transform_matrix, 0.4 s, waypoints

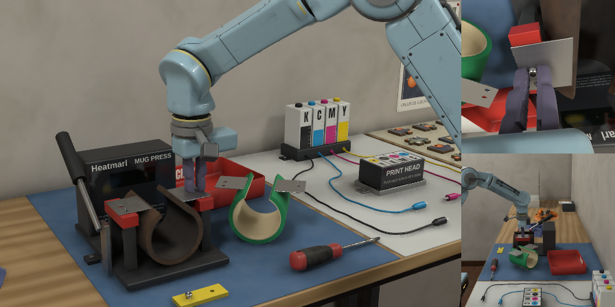R 474 331 125, 1 0 -100, -6 100 0, 10. Camera -409 760 497, 83 -47 -31, -49 -87 0
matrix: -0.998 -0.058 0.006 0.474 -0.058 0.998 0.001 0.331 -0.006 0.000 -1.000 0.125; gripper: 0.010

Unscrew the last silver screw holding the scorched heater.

matrix: -0.573 -0.820 0.004 0.469 -0.820 0.573 -0.004 0.329 0.001 -0.006 -1.000 0.124; gripper: 0.000
